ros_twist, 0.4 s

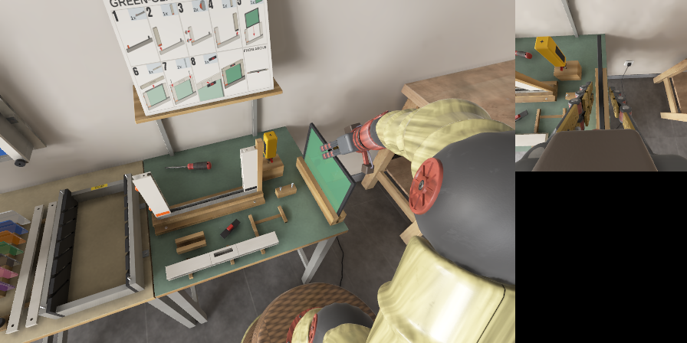R 511 -255 249, 57 0 -82, 0 -100 0, 34. Base. Head -19 52. Camera 46 164 864, 59 -20 -78, -32 -95 0

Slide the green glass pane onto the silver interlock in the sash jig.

twist: {linear: {x: 0.004, y: 0.001, z: -0.005}, angular: {x: 0.01, y: 0.00, z: 0.00}}
gripper: {position: 0.000}
cmd_vel: {linear: {x: 0.000, y: 0.000}, angular: {z: 0.000}}
head: {pan: 0.00, tilt: 0.00}
